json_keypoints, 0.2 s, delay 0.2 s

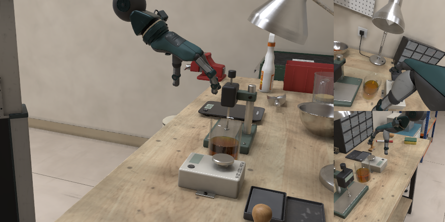R 443 477 1099, -8 38 -92, 91 40 9, 96, tips 15 -12 123, 21 105 125, 4 106 125. Camera 1164 55 1285, -86 42 -29, 42 90 4
{"arm": {"points": [451.9, 430.9, 1209.5, 389.8, 453.4, 1093.7, 495.4, 500.2, 1104.3], "thumb": [14.7, -11.9, 123.1], "index": [21.0, 104.5, 124.6], "middle": [4.3, 106.4, 125.5]}}

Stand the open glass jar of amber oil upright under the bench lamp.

{"arm": {"points": [449.1, 428.8, 1212.0, 386.6, 450.9, 1096.4, 492.1, 497.9, 1106.4], "thumb": [14.8, -12.1, 123.5], "index": [21.0, 105.7, 124.5], "middle": [4.5, 106.4, 125.4]}}
